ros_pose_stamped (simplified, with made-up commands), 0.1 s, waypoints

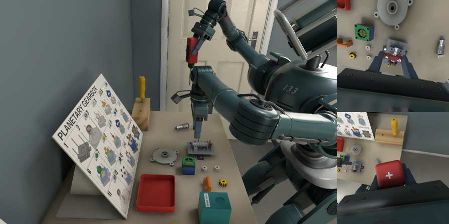R 371 -327 306, 48 13 -86, 27 -96 0, 42. L 393 3 103, 0 1 -100, -10 -99 -1, 47. Base. Camera 577 743 576, -9 -88 -47, -100 9 3
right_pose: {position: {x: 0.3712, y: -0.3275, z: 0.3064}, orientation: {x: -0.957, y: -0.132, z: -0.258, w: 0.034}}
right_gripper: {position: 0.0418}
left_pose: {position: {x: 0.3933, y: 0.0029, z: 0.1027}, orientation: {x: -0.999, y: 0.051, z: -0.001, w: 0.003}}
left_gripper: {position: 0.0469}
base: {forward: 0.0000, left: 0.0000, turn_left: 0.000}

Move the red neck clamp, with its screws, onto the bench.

right_pose: {position: {x: 0.3710, y: -0.3270, z: 0.3075}, orientation: {x: -0.956, y: -0.136, z: -0.258, w: 0.034}}
right_gripper: {position: 0.0320}
left_pose: {position: {x: 0.4138, y: 0.0899, z: 0.1150}, orientation: {x: -0.999, y: 0.051, z: 0.005, w: 0.002}}
left_gripper: {position: 0.0417}
base: {forward: -0.0006, left: 0.0004, turn_left: 0.000}
